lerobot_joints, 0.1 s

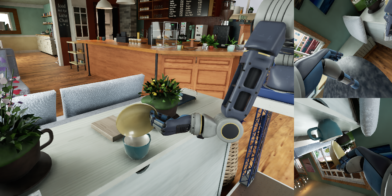R joints -2 66 -6 97 53 -75 -119, 782 -348 148, 5 -98 20, 97 -1 -26, 0, tips 10 33 104, 17 44 104, 4 44 105, -10 47 101. L joints -16 -6 -9 126 -13 24 18, 599 87 380, 0 0 -100, -100 0 0, 81, tips 13 10 103, 18 -89 104, 3 -89 105, -11 -90 102. Torso joints 612. Camera 1159 29 408, -63 -69 -35, -74 67 2
{"right_j1.pos": -1.7, "right_j2.pos": 66.0, "right_j3.pos": -6.4, "right_j4.pos": 97.0, "right_j5.pos": 53.0, "right_j6.pos": -75.1, "right_j7.pos": -118.7, "right_grip.pos": 0, "right_thumb_x.pos": 10.3, "right_thumb_y.pos": 32.6, "right_thumb_z.pos": 104.4, "right_index_x.pos": 16.9, "right_index_y.pos": 44.0, "right_index_z.pos": 104.5, "right_middle_x.pos": 3.9, "right_middle_y.pos": 43.9, "right_middle_z.pos": 105.0, "right_ring_x.pos": -9.7, "right_ring_y.pos": 46.7, "right_ring_z.pos": 101.4, "left_j1.pos": -16.3, "left_j2.pos": -6.5, "left_j3.pos": -8.7, "left_j4.pos": 125.9, "left_j5.pos": -13.2, "left_j6.pos": 24.3, "left_j7.pos": 17.5, "left_grip.pos": 100, "left_thumb_x.pos": 12.6, "left_thumb_y.pos": 10.3, "left_thumb_z.pos": 103.3, "left_index_x.pos": 17.8, "left_index_y.pos": -89.0, "left_index_z.pos": 104.3, "left_middle_x.pos": 3.4, "left_middle_y.pos": -89.5, "left_middle_z.pos": 105.3, "left_ring_x.pos": -10.6, "left_ring_y.pos": -90.1, "left_ring_z.pos": 102.1, "t1.pos": 611.6}

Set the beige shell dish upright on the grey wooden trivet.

{"right_j1.pos": -0.4, "right_j2.pos": 64.7, "right_j3.pos": -5.3, "right_j4.pos": 96.7, "right_j5.pos": 53.7, "right_j6.pos": -75.5, "right_j7.pos": -113.5, "right_grip.pos": 0, "right_thumb_x.pos": 11.3, "right_thumb_y.pos": 59.6, "right_thumb_z.pos": 90.4, "right_index_x.pos": 16.4, "right_index_y.pos": 30.9, "right_index_z.pos": 98.3, "right_middle_x.pos": 4.0, "right_middle_y.pos": 41.3, "right_middle_z.pos": 103.8, "right_ring_x.pos": -9.7, "right_ring_y.pos": 38.7, "right_ring_z.pos": 96.4, "left_j1.pos": -16.3, "left_j2.pos": -6.5, "left_j3.pos": -8.7, "left_j4.pos": 125.9, "left_j5.pos": -13.2, "left_j6.pos": 24.3, "left_j7.pos": 17.5, "left_grip.pos": 100, "left_thumb_x.pos": 12.6, "left_thumb_y.pos": 10.3, "left_thumb_z.pos": 103.3, "left_index_x.pos": 17.8, "left_index_y.pos": -89.0, "left_index_z.pos": 104.3, "left_middle_x.pos": 3.4, "left_middle_y.pos": -89.5, "left_middle_z.pos": 105.3, "left_ring_x.pos": -10.6, "left_ring_y.pos": -90.1, "left_ring_z.pos": 102.1, "t1.pos": 611.6}
